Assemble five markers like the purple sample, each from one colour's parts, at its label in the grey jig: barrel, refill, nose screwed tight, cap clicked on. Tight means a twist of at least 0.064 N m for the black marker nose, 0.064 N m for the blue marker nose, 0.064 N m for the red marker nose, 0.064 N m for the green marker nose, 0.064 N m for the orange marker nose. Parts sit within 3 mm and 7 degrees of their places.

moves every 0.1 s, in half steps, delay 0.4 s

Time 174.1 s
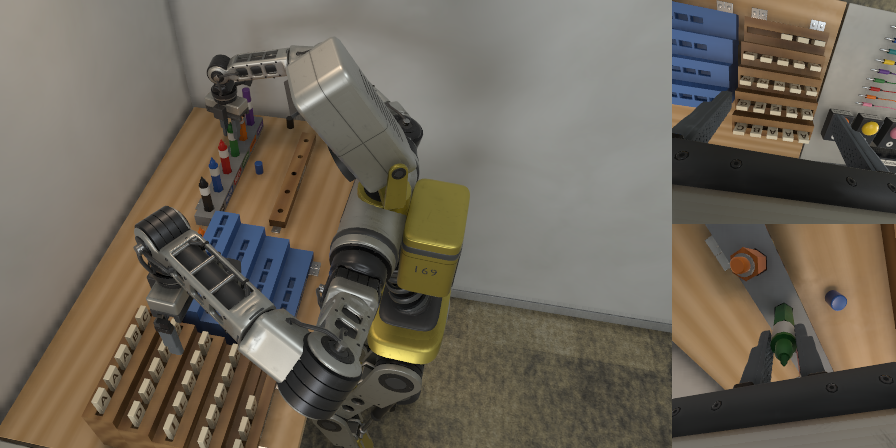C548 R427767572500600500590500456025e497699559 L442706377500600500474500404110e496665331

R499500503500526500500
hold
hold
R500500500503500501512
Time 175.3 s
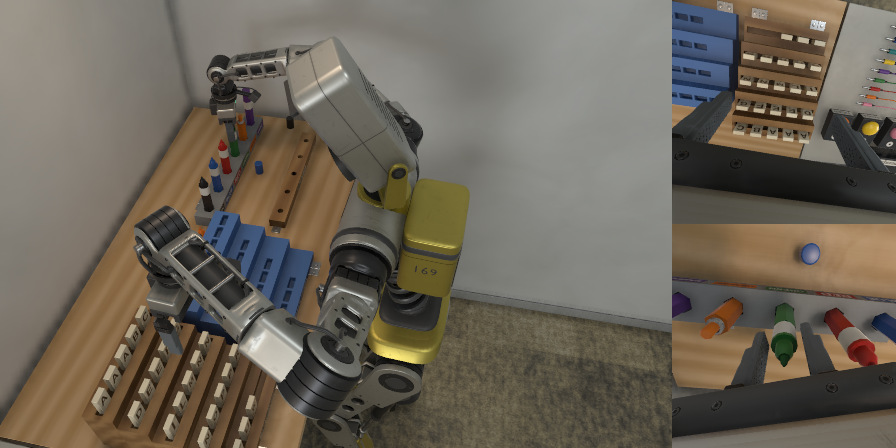C548 R427767572500600500513500401037e496698559 L442706377500600500474500404110e496665331

R500500500499384498500
R500500500499384498500
R500502500500384500500
R500500500500384500500
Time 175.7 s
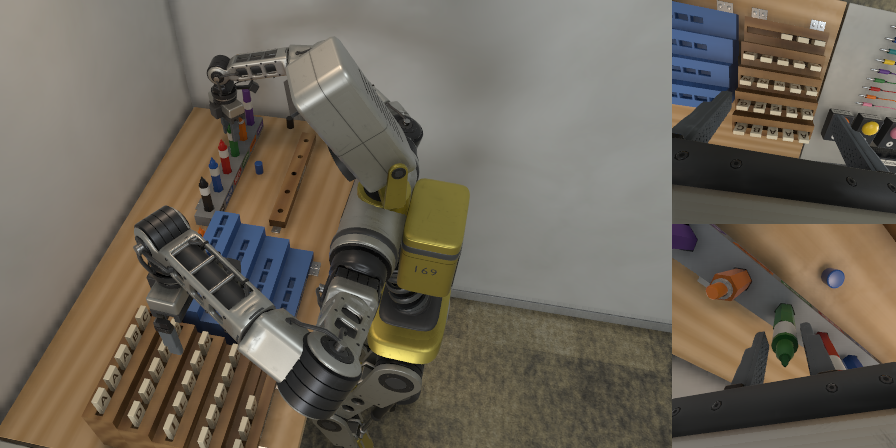C548 R427767572500600500572500430037e496698559 L442706377500600500474500404110e496665331

R500500500500384500500
R500500500500386500500
R500500500500386500500
R500500500500384500500
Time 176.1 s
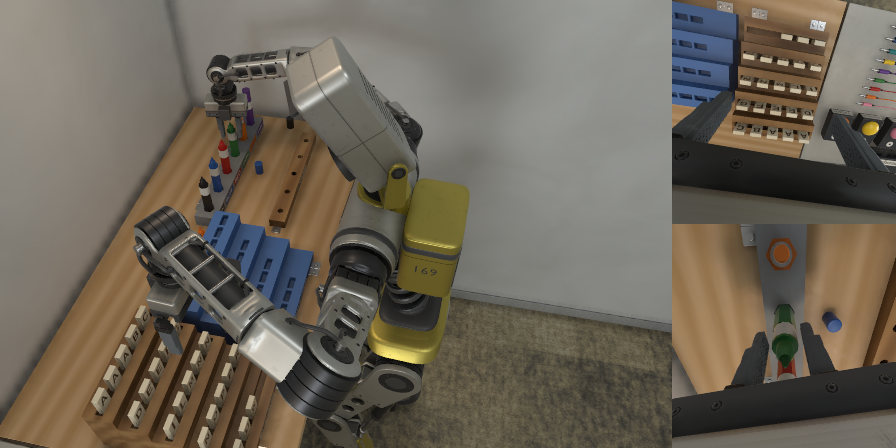C548 R427767572500600500600500509037e497700559 L442706377500600500474500404110e496665331

R500500500498384501500e500496500
R500500500500384500500
R500500500500384500500
R500500500500384500500
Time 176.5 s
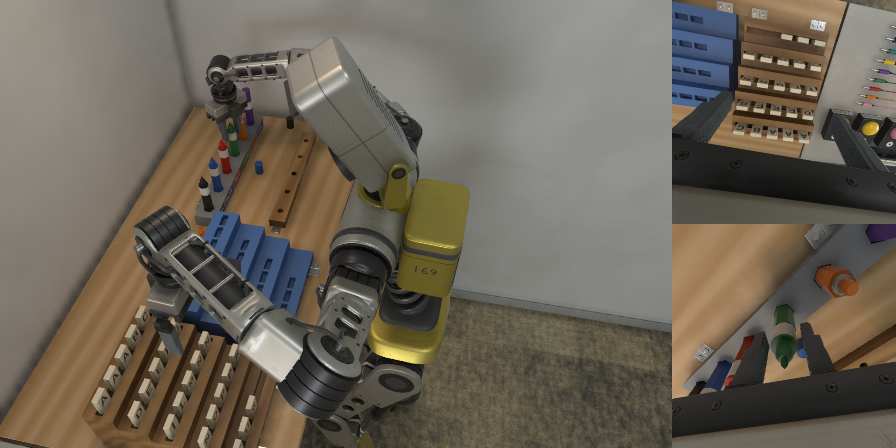C548 R427767572500600500567500575037e497702560 L442706377500600500474500404110e496665331

R500500500500384500500
R500500500500384500500
R500500500500384500500
R500500500500394500483
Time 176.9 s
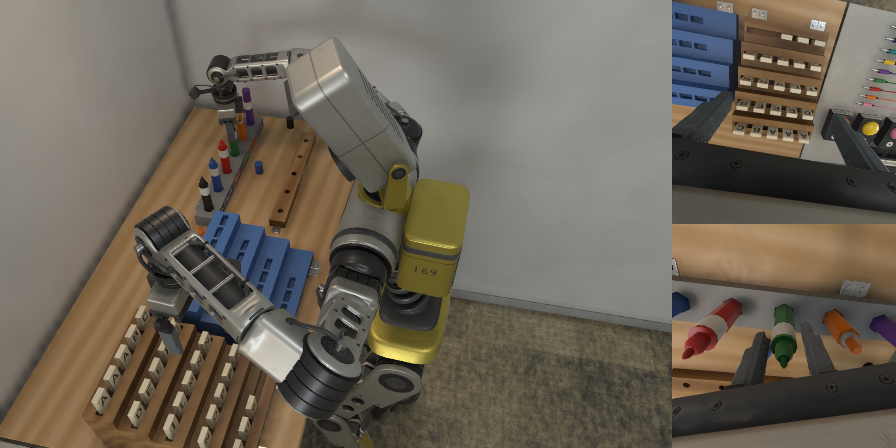C548 R427767572500600500476500597037e497702560 L442706377500600500474500404110e496665331

R500500500500432500500
hold
hold
R500502500499508498492
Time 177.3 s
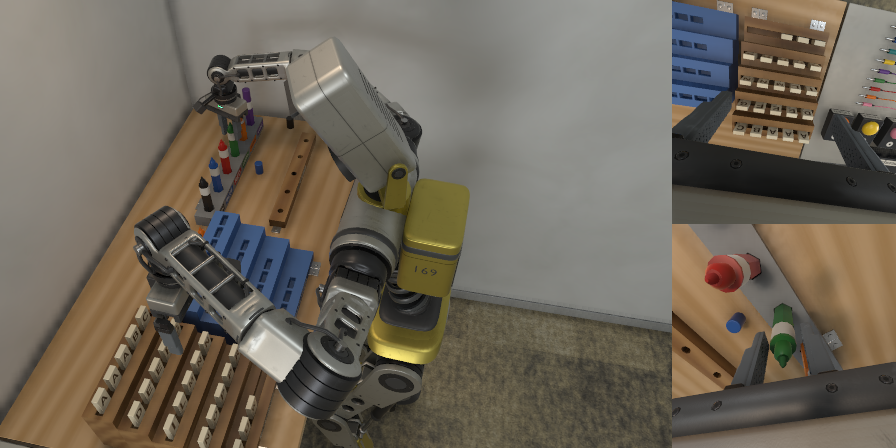C548 R427767572500600500411500545037e498703560 L442706377500600500474500404110e496665331

R500502500500548500500
R500502500500592500500
R500502500500612500500e499492498
R500502500500614500500
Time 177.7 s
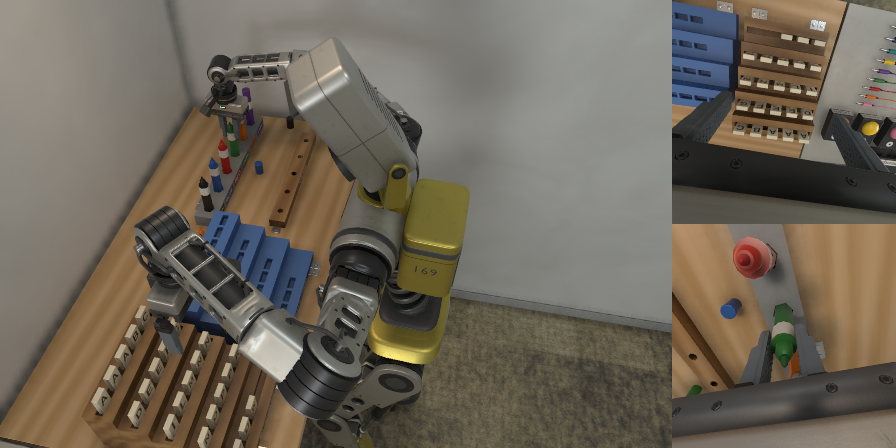C548 R427767572500600500404500527025e498704560 L442706377500600500474500404110e496665331

R500502500500616500500
R500502500500616500500
R500502500500616500500
R498502501500616500500
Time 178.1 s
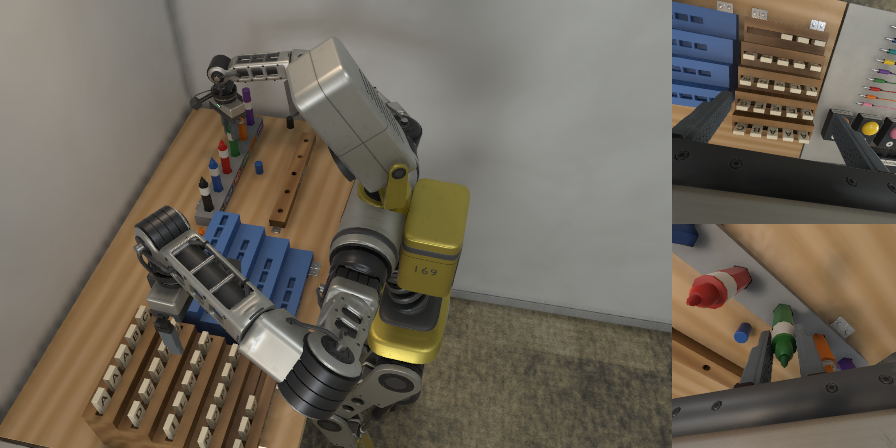C548 R427767572500600500441500580025e497703560 L442706377500600500474500404110e496665331

R498502501500616500500e498492497
R497502499501616502500
R497502499501616502500
R498502501501614502500
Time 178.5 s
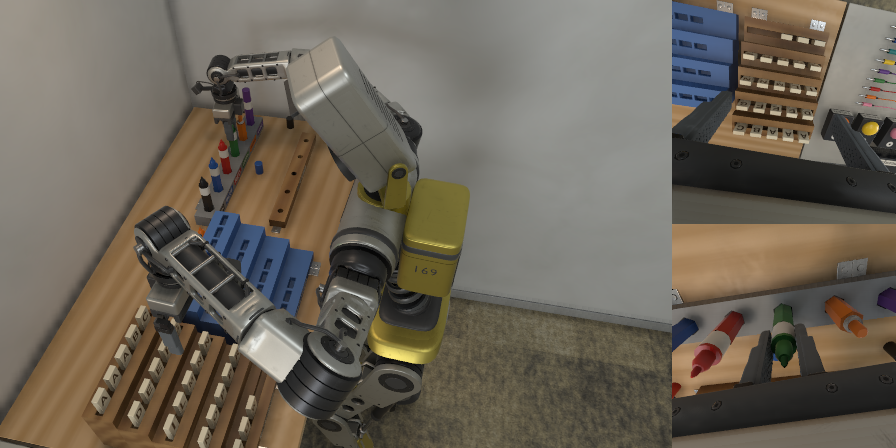C548 R427767572500600500523500597025e497703560 L442706377500600500474500404110e496665331

R498502501501614502500
R498502501501616502500
R498502501501616502500e496490498
R498502501501616502500
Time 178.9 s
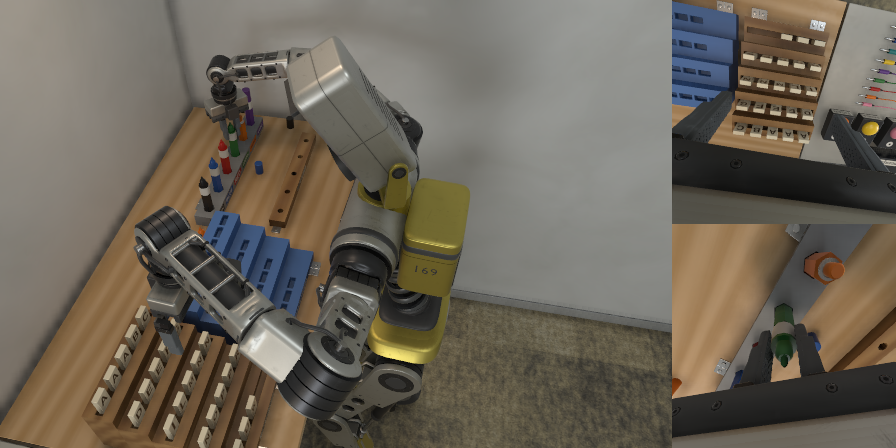C548 R427767572501600500589499546025e497701559 L442706377500600500474500404110e496665331

R498502501501616502500
R498502501501616502500
R498502501501616502500
R498502501500608500500
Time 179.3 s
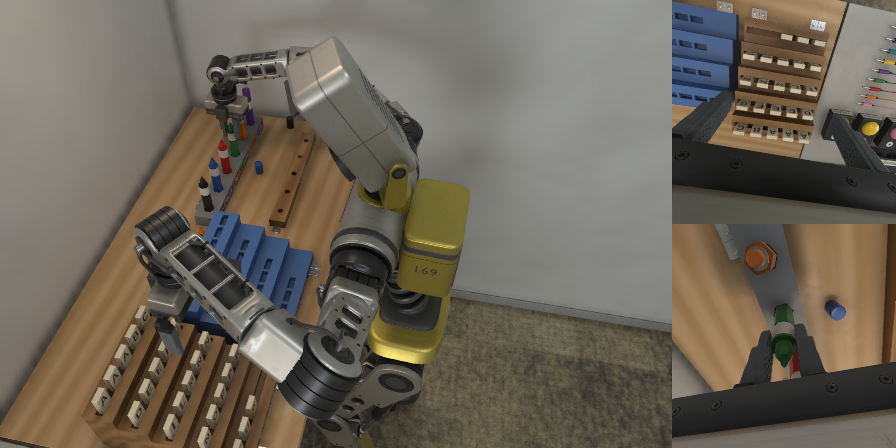C548 R427767572501600500593499463025e496700559 L442706377500600500474500404110e496665331

R498502501500568500500
R499500503500528500500
R501500502
hold
